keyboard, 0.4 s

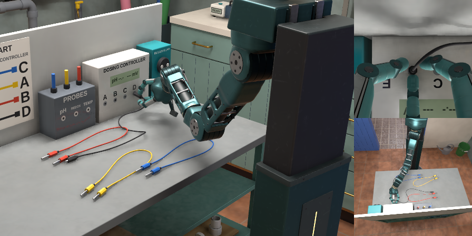R -92 783 2032, -66 50 56, -75 -43 -50, 21, tips 0 -16 153, 17 10 152, -18 10 153. Base. Camera 849, 2 39 92, 100 -4 0

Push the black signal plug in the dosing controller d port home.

> x10 thumb 0 7 0 index -4 -2 0 middle -1 1 -1
